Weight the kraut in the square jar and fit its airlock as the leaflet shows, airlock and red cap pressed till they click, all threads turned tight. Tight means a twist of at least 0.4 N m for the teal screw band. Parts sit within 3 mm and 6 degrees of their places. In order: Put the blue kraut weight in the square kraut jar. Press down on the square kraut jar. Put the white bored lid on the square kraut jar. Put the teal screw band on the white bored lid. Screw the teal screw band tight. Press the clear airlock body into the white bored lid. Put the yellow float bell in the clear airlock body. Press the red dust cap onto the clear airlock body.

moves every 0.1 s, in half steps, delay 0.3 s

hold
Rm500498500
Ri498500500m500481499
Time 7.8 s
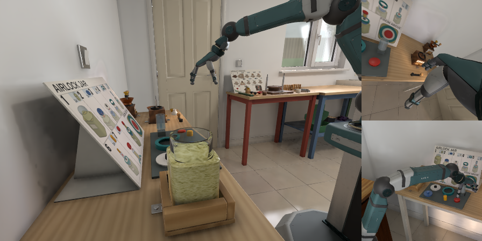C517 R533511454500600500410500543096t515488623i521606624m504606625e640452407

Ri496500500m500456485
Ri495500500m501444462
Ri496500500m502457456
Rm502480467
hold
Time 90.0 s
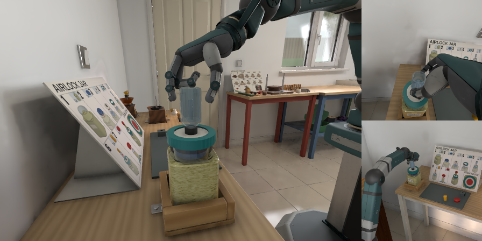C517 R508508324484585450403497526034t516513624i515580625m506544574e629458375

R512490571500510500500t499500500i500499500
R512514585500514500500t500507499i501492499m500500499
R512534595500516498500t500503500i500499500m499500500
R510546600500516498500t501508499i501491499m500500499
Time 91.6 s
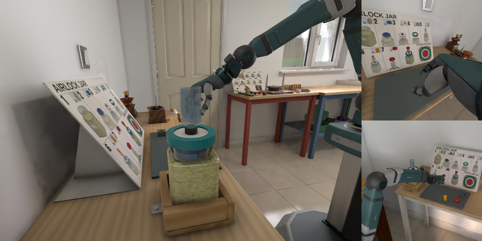C517 R516531391466585458421499562024t515520625i515574625m506544575e638451393

R499528533500506500500
R499520518
R499512510
R501506504
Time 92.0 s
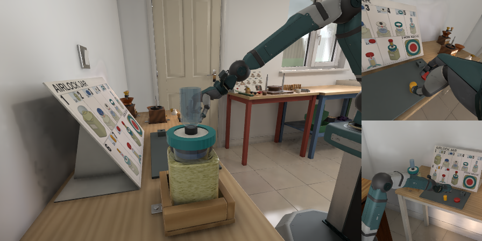C517 R517542405463585461427500569024t515520625i515574625m506544575e634453397

hold
hold
hold
hold
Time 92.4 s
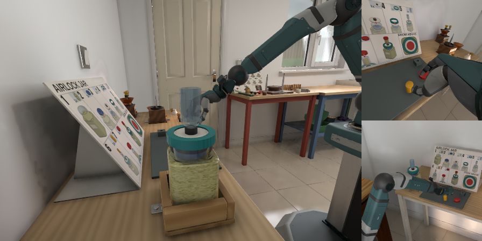C517 R516545408462585462428500570024t515520625i515574625m506544575e632454398

R491518491500498498500
R483536482500496498500
R481542481
R483536482500496500500
R488528488
R493520491
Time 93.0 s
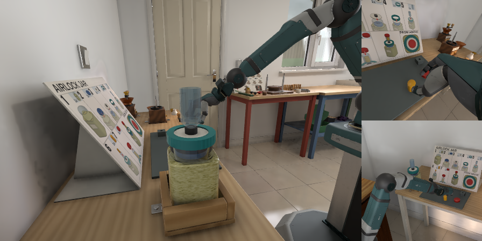C517 R514550405464585461427501569024t515520625i515574625m506544575e627457398

hold
hold
hold
hold
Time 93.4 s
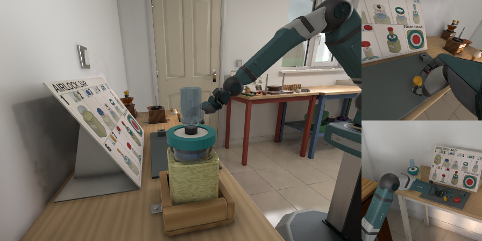C517 R512555403465585461426501567024t515520625i515574625m506544575e624460397

Rt500507500i500496501
hold
Rt500507500i500496500
Rt500506500i500493500
Rt500505500i500493500
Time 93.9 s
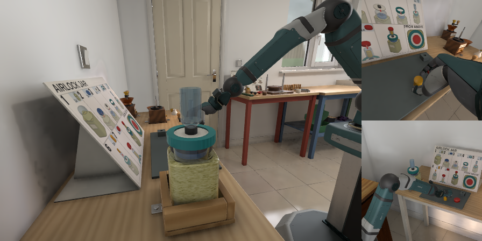C517 R512555403465585461426501567018t515524625i515572626m506544575e624460397

Rt500505500i500494500
Rt500501499i500497499
Rt501505498i501494498m500500498
R500488498m500500497
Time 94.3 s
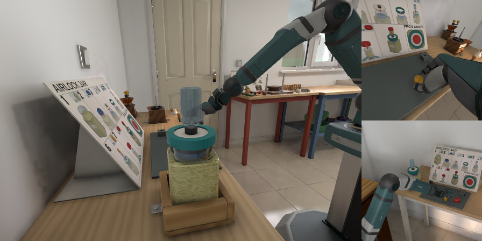C517 R512555403465585461426501567011t515529625i515566626m506544575e624460397

R499468494500498500500t501507499
R498444484t500506499m500500497
R498428472500496500500
R498420458500492500500m500500497
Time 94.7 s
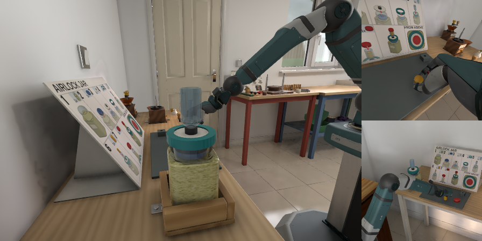C517 R512553402465585461426501567010t515529624i515565625m506544573e624459397

R498416444500490500500
R496418434500488500500m500500497
R496422428500488500500
R495426424500486500500
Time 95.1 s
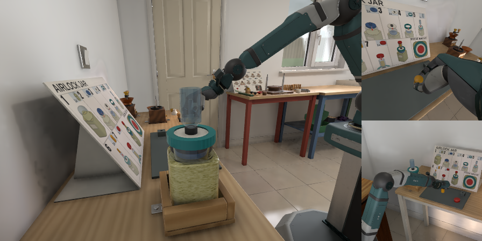C517 R511537395466585459423500564010t515530624i515565625m506544570e631455395

R494426420500486500500
R496428418500486500500
R496434416500486500500
R496436414500486500500
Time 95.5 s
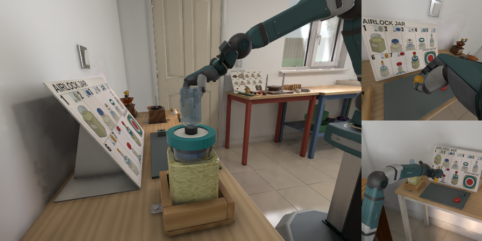C517 R511520380470585456417500556010t515530624i515565625m507544567e636452391

R495438412500486500500
R497440409500486500500
R497444408500486500500
R496448406498486500500
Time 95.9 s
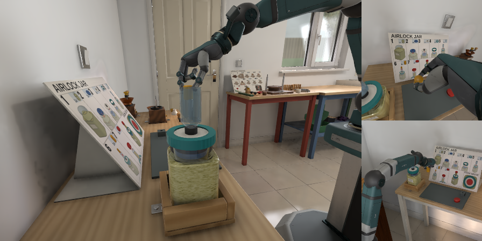C517 R510505362475585454412500547010t515530624i515565625m507544567e637452387

R496452402498486500500
R494464406500486500500
R496484414500486500500
R498502434500490500500
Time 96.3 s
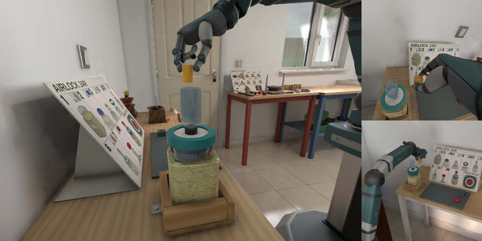C517 R509492339482585450407501535010t515530624i515565625m507544567e632455380

R500518460498494500500
R501520480
R501512492
hold
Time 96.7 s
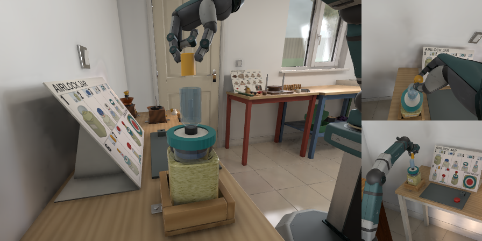C517 R508492325486585450404501528010t515530624i515565625m507544567e627459375

R500500500
hold
R500506500
R504518499500498502500t501505499
R504526499
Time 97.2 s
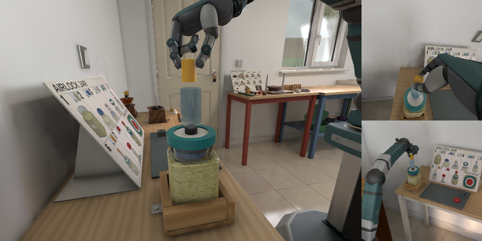C517 R508493324486585449404501528010t515530624i515565625m507544567e628459374

R502526500
R500522500
R500516502
R500508502
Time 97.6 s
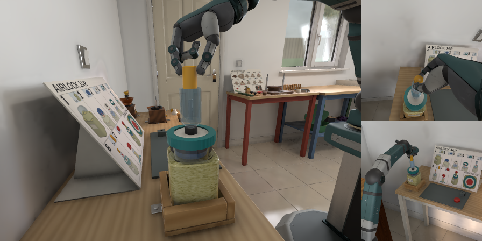C517 R509497324485585449404500527010t515530625i515565625m507544567e628458375

hold
hold
R500500500t501503499i500497499
Rt501500500i500499500
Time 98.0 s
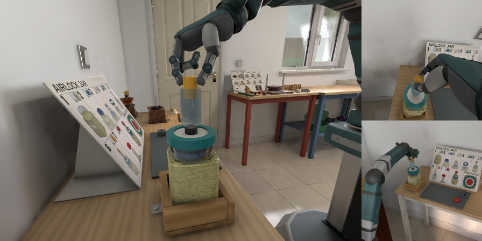C517 R509500324485585449404500527010t515530625i515565625m507544567e629458375

Rt500498500i500502500
Rt499496500i500504500
Rt499496500i500504500
Rt500496500m500500501
Ri500501500m500499503
